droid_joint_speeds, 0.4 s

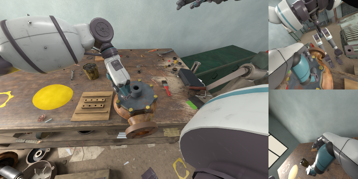R joints 33 137 -50 88 -134 -66 -34, 546 -679 507, 31 87 -38, 94 -34 -2, 84, tips 21 6 153, 30 110 155, 6 110 155. L joints 122 10 -90 101 133 -88 -86, 453 -166 227, -3 2 -100, 100 6 -3, 14, tips 25 -34 133, 26 -82 135, 9 -54 93. Torso joints 427. Base. Head -38 48. Camera 201 -49 558, 53 -42 -74, -62 -78 0

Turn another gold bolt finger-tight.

[0.00, 0.00, 0.00, 0.00, 0.00, 0.00, 0.00, 0.30, 0.000, 0.000, 0.000, 0.000, 0.000, 0.000, 0.000, 0.000, 0.000, 0.13, -0.04, -0.08, 0.06, -0.10, 0.82, 0.96, 0.88, 0.000, 0.000, 0.000, 0.000, 0.000, 0.000, 0.000, 0.000, 0.000, 0.002, 0.000, 0.000, 0.000, 0.00, 0.00]
